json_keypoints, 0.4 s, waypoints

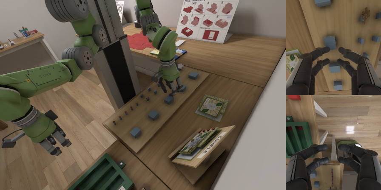R 300 -515 910, 0 4 -100, -100 -1 0, 22, tips 18 -19 131, 18 19 130, -18 19 131, -18 -19 130. L 417 -34 858, 2 5 -100, -99 16 -1, 21, tips 18 20 146, 18 -17 146, -18 -17 146, -18 18 146. Base. Camera 731 -429 1312, -60 43 -67, 70 69 -18
{"right": {"points": [299.7, -519.7, 1030.0, 320.7, -515.3, 910.1, 278.5, -515.5, 910.1], "thumb": [18.4, -19.3, 130.7], "index": [18.4, 19.0, 130.4], "middle": [-18.4, 19.4, 130.9], "ring": [-18.4, -18.9, 130.2]}, "left": {"points": [414.9, -40.4, 978.0, 396.8, -31.1, 858.0, 437.2, -37.6, 858.4], "thumb": [18.2, 20.1, 146.2], "index": [18.4, -16.7, 145.8], "middle": [-18.4, -17.2, 145.8], "ring": [-18.4, 17.9, 145.7]}, "base": [0.0, 0.0, 0.000]}

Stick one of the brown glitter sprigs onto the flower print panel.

{"right": {"points": [299.8, -519.6, 1030.1, 320.6, -515.3, 910.1, 278.8, -515.5, 910.1], "thumb": [18.4, -20.0, 130.9], "index": [18.4, 19.1, 130.4], "middle": [-18.4, 19.4, 130.1], "ring": [-18.4, -18.9, 130.1]}, "left": {"points": [284.8, -103.9, 979.7, 262.2, -100.2, 859.6, 308.5, -99.9, 859.8], "thumb": [18.2, 21.4, 146.3], "index": [18.4, -21.2, 146.1], "middle": [-18.4, -20.9, 146.4], "ring": [-18.4, 20.9, 146.2]}, "base": [0.1, 0.1, 0.000]}
